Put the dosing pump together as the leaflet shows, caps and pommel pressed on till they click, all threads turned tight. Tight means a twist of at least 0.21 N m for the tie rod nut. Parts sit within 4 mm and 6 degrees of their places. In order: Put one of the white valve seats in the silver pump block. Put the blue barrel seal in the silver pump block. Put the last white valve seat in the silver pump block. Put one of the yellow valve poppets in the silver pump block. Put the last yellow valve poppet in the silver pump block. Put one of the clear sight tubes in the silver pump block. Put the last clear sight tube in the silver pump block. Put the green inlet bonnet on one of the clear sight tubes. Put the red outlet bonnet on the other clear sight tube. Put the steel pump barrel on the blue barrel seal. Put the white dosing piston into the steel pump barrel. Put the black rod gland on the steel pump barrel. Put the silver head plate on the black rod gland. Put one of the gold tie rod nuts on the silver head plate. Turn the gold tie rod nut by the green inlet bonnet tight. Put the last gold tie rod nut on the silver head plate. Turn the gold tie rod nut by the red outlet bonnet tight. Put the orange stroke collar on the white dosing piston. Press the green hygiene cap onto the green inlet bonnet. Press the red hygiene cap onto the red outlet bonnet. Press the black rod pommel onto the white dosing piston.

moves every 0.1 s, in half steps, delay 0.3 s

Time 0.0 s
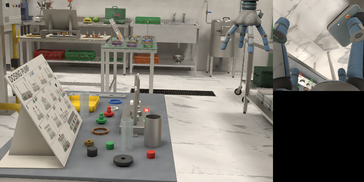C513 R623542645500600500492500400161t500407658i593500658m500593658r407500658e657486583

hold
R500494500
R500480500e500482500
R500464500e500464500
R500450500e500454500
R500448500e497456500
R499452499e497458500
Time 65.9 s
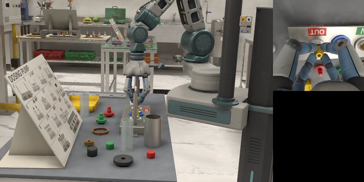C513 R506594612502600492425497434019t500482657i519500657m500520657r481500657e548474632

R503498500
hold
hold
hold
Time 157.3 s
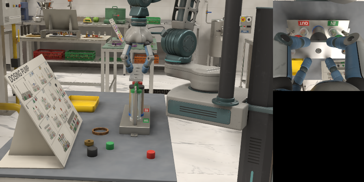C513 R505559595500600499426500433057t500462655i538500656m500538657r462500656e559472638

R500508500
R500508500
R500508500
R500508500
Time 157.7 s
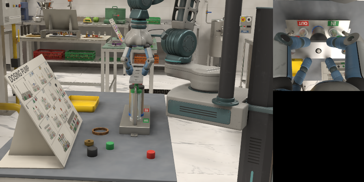C513 R505561595499600499426499433057t500462655i538500656m500538657r462500656e559472638

R500508500
R500508500
R500508500
R500508500
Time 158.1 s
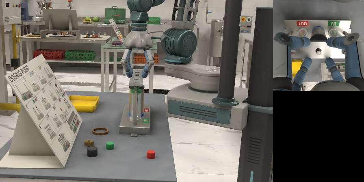C513 R505564595499600499426499433057t500462655i538500656m500538657r462500656e558472637

R500508500
R501508501
R501508501
R500508500
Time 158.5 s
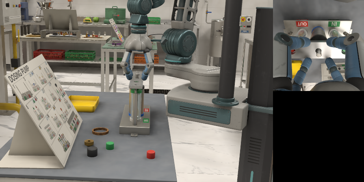C513 R505566595499600499426499433057t500462655i538500656m500538657r462500656e557472636

R501508499
R501508499
R500508500
R500508500
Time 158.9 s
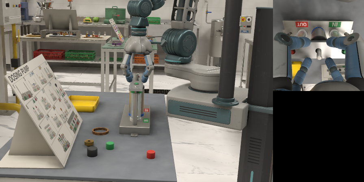C513 R505568595499600499426499433057t500462655i538500656m500538657r462500656e557472636

R500504500
R500500500
hold
hold
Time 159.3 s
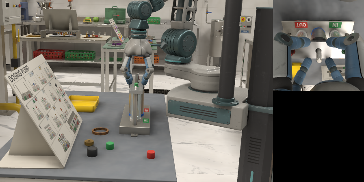C513 R505570595499600499426499433057t500462655i538500656m500538657r462500656e555472635

R500502500t500521492i465500483m500465483r535500483
Rt500507498i483500494m500483494r516500494
Rt500491501i507500500m500507500r493500500
Rt500485502i516500501m500516501r484500501
Rt500482502i518500501m500519501r481500501
Rt500489501i516500501
Rt500497500i506500500m500505500r495500500
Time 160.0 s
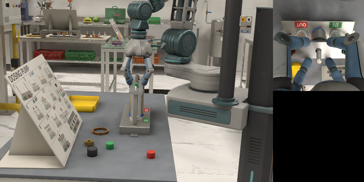C513 R505570595499600499426499433067t500456656i542500656m500542657r459500656e555472635

Ri501500500
R500492500t500512500i488500500m500488500r512500500
R500480500
R499464499t500512500i488500500m500488500r512500500
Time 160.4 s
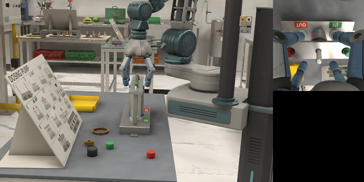C513 R505571595499600499426499433091t500445657i555500657m500555657r445500657e555472635

R497450494t500512500i488500500m500488500r512500500
R485448478501496499500t500512500i488500500m500488500r511500500
R469458452501490499500t500511500i488500500m500488500r511500500
R453476429501486499500t500505500i495500500m500495500r505500500
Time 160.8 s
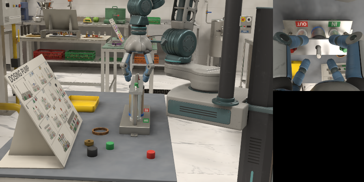C513 R505563594499600499426498433063t500460657i542500657m500542658r458500657e558472637

R443494416500482500500t500503500i495500500m500495500r504500500
R441506410500482500500t500502499i497500499m500496499r503500499
R439512409500482500500t500507498i490500497m500490497r509500497
R442522409499482501500t500502499i497500499m500497499r503500499
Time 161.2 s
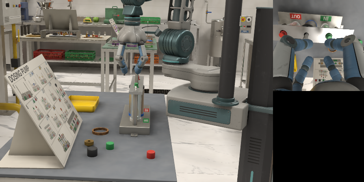C513 R497557583500600499431500427044t500469657i532500657m500532658r467500657e551471632

R445534412499482501500t500504499i493500498m500493498r507500498
R448548418500484503500t500496502i503500502m500504502r497500502
R452560422500486503500r497500502
R457570428499486501500
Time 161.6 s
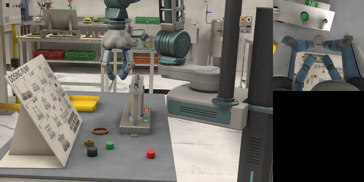C513 R483562562501600500443500418033t500474656i526500656m500525656r473500656e531472610

R460576434499486501500t500499500
R462578439499488501500m500501500
R465574442499488501500i501500500e452544440
R471564448497490503500
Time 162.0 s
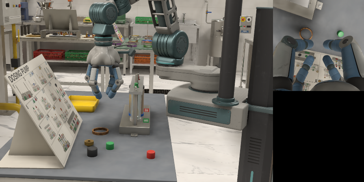C513 R474576546501600500452501412040t500470658i529500657m500529658r471500657e517478593

R476554457498492504500
R481542468500494503500
R487530477499496501500
R492518488499498501500
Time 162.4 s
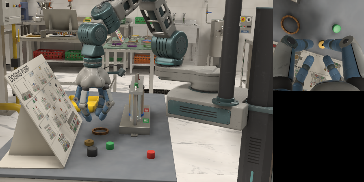C513 R467590535501600500459500409040t500471657i529500658m500529658r471500657e508487580

R496508496
hold
hold
hold
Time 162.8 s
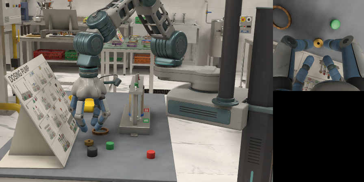C513 R465595532500600500461500408040t500471657i529500658m500529658r471500657e505490577

R501508501
R501520501
R500532500
R500540500500498500500
R500542500
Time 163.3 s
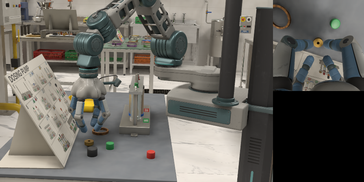C513 R465596532500600500461500408040t500471657i529500658m500529658r471500657e505490576

R501540501
R501532501
R500520500
R500510500
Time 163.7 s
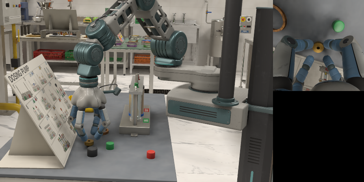C513 R465604532500600500461500408040t500471657i529500658m500529658r471500657e502494573

hold
hold
Rt500505500i495500500m500495500r505500500
hold
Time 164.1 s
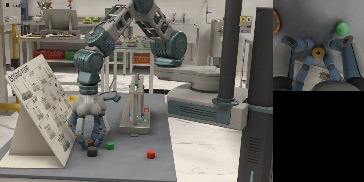C513 R465608532500600500461500408040t500471657i529500658m500529658r471500657e501496572

Rt500505500i495500500m500495500r505500500
Rt500505500i495500500m500495500r505500500
Rt500505500i495500500m500495500r505500500
Rt500505500i495500500m500495500r505500500
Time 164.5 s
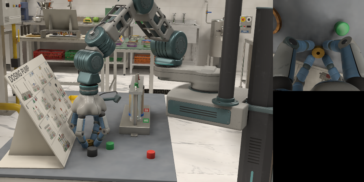C513 R465608532500600500461500408032t500475657i526500658m500526658r474500657e501496572

Rt500501499i499500499m500498499r502500499
Rt500505497i492500496m500491496r508500496
Rt500510494i485500492m500485492r515500492
Rt500513494i481500491m500481490r519500490
Ri482500491r518500491
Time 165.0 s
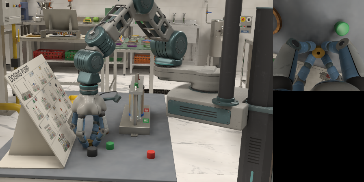C513 R465608532500600500461500408026t500478658i522500658m500523658r477500658e501495572

hold
hold
R500486500
R500472500
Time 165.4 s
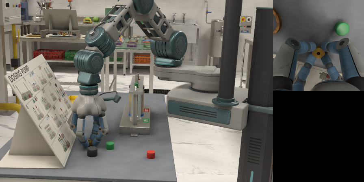C513 R465608532500600500461500408023t500479657i521500657m500521657r478500657e501496572

R501454501
R501442501
R501424501500496500500
R504412504500490500500
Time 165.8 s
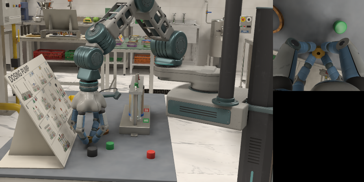C513 R465603532500600500461500408023t500479657i521500657m500521657r478500657e503493574

R511416512500480500500
R516430515501470499500
R519454518501464499500
R519474518500462500500
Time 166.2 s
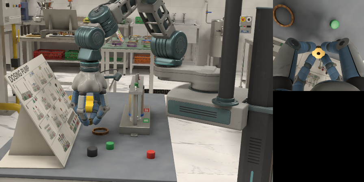C513 R466588532500600499466499406023t500479657i521500657m500521657r478500657e507487579

R519486518500462500500
R519488518501464499500
R521488516501464499500
R521488516500462500500
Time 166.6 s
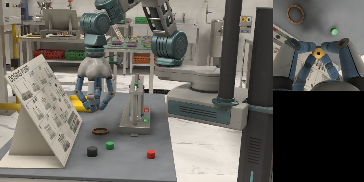C513 R471579537500600499496499400023t500479657i521500657m500521657r478500657e513481586

R519488518500462500500
R519488518501464499500
R521488516501464499500
R522488518500462500500
